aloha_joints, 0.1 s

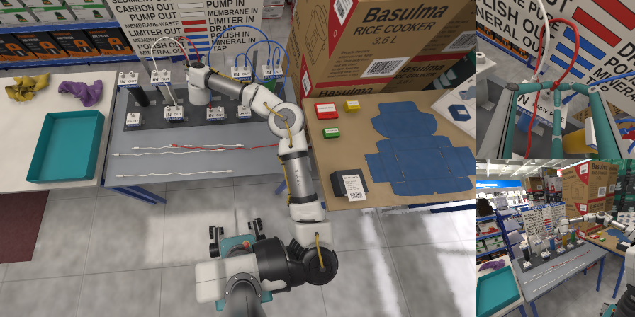R joints 117 4 -114 59 -129 50 -9, 936 46 1021, 92 -2 -39, -2 -100 0, 5, tips 0 -12 198, 3 7 196, -4 7 196. Torso joints 241. Base. Camera 158 -13 1738, 35 -6 -93, -16 -99 0
[2.034, 0.073, -1.994, 1.022, -2.259, 0.865, -0.148, 0.03, 0.000, -0.012, 0.198, 0.003, 0.007, 0.196, -0.004, 0.007, 0.196, 0.241, 0.000, 0.000, 0.000]

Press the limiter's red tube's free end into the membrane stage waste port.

[2.019, 0.065, -1.997, 1.002, -2.263, 0.857, -0.155, 0.31, 0.000, 0.024, 0.180, -0.031, -0.023, 0.171, 0.033, -0.018, 0.172, 0.241, 0.000, 0.000, 0.000]
